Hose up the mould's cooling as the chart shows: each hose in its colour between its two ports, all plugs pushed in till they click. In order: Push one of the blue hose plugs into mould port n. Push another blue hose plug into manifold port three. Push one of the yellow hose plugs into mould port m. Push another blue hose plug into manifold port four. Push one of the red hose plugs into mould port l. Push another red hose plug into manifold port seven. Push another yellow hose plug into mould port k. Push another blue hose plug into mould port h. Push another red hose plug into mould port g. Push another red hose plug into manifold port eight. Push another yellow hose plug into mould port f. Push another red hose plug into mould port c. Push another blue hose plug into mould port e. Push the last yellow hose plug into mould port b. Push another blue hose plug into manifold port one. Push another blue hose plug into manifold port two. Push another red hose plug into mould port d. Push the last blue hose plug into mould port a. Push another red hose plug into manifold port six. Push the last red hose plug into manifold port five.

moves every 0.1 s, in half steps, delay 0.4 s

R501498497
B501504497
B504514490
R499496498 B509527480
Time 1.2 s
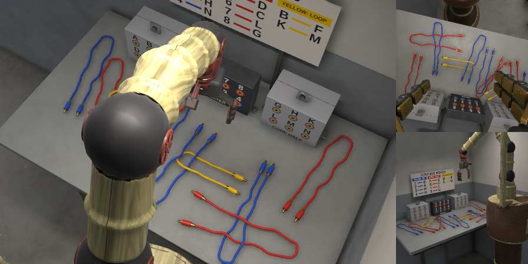C560 R510752410501600501404500526132e483630323

B514540470
B519550462
B521558457
B522561454
B522561454
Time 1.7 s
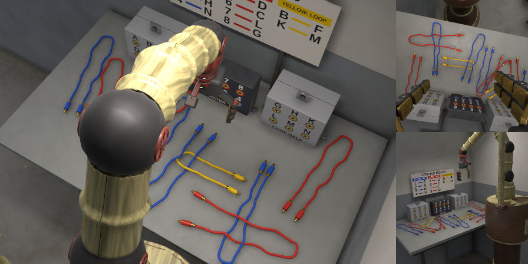C560 R510752412500600501405500530132e479630327

B521556458
B518549464
B513538472
B508525481
hold
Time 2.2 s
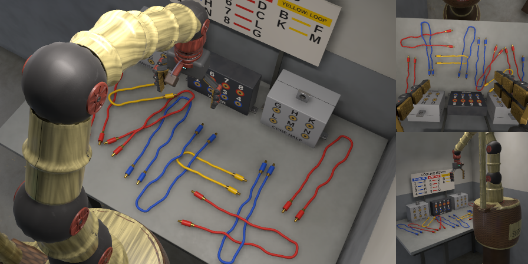C560 R502752425501600500410501544132e461630343

hold
hold
hold
hold
hold
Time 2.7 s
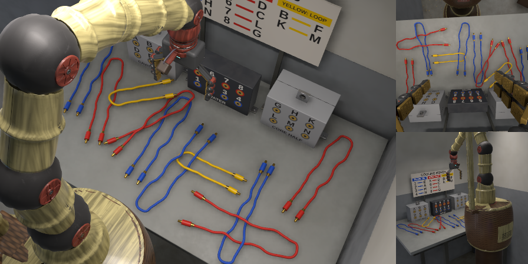C560 R499752431501600500414501550132e451630354

hold
hold
hold
R502498496
R500506497e505510509
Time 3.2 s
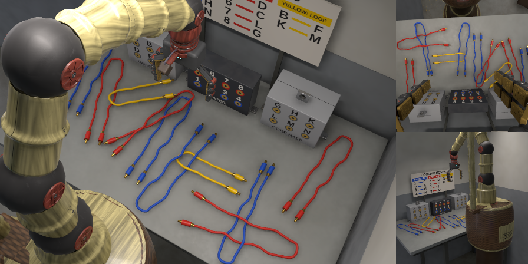C560 R500752431501600500414501550132e451630354

R500518497e503524508
R500534497e505540506
R500546497e505548506
R500554497e506550511
R500550497e505548509
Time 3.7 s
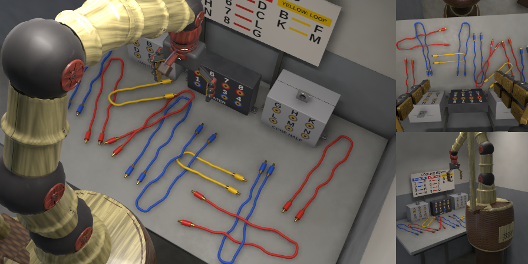C560 R500752431501600500414500550132e451630354

R500544497e505546506
R499540496e504546505
R499540496e504546505
R500542497e505546506
R500540497e505546506
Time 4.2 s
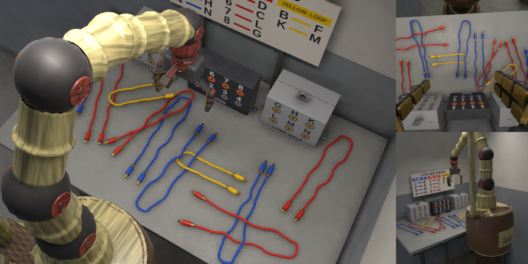C560 R500765431501600500414500550132e452641355

R500542497e505546506
R502538496e504546505
R502540496e505546506
R500536497e504544505
R500528497e501542502
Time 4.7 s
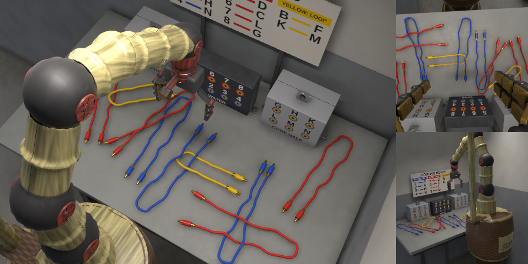C560 R500777431501600500414500550132e452652355

R500512497e500528500
hold
hold
hold
hold
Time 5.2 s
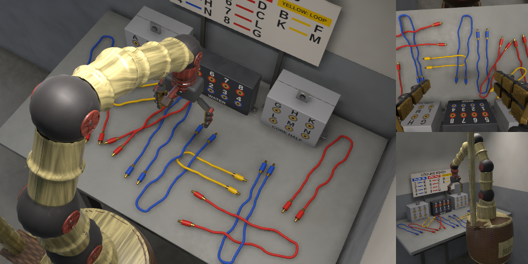C560 R500786431501600500414500550132e451663354

hold
R518508494500500500460
R541522491500500500460
R570538486501500502460
R589548484
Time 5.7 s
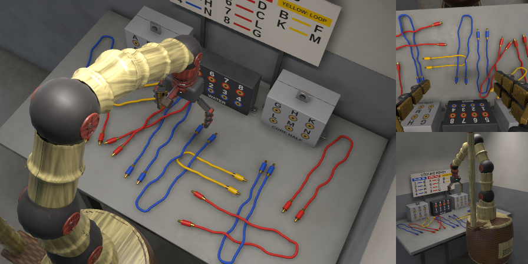C560 R500786431501600500414500550132e451664354

R598554479500502500500
R598554479500502497460
R596552481500502497460
R596552481500500497460
R596552481500500497460
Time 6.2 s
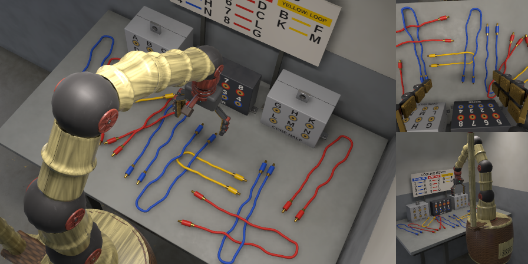C560 R514795429499600500414499550123e459667359

R596554481500500497460
R598554482500502497460
R596554483500502497460
R593556483500500497462
R586562484
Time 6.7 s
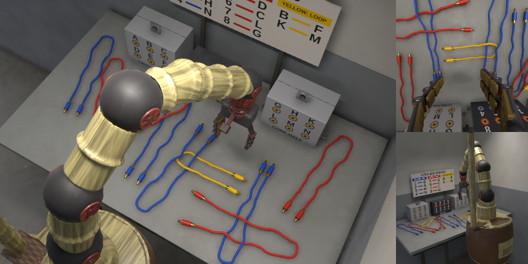C560 R539809424499600500414499551078e476675367

R575574485
R560584489500502497500
R538584493
R518572496
R503552498
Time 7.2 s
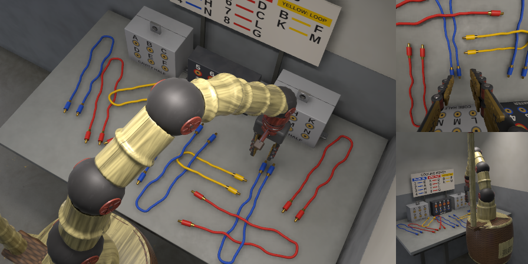C560 R563824420499600500414499552033e494688372

R498536497
R497516500
R497506500499500498500
hold
hold
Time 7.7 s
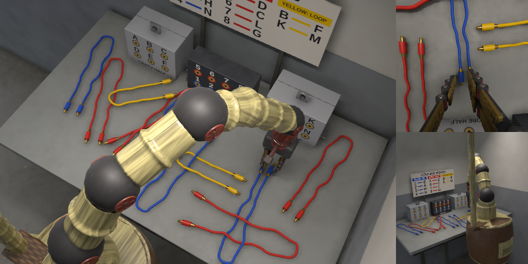C560 R570843419499600500415499552026e506701376

hold
hold
hold
R496492498
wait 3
R497496500
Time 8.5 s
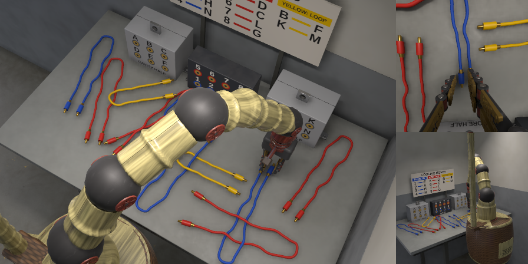C560 R570845419500600500415500552026e507702377

hold
R496498495
R491506482500498500500
R487514467
R485526458502496499500
R485532458
R489534470500498500500
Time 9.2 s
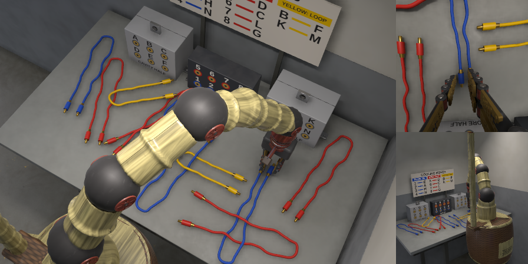C560 R570844419500600500415500552026e507702377

R495530484
R496524495
R497514502
R497504515
R500498526
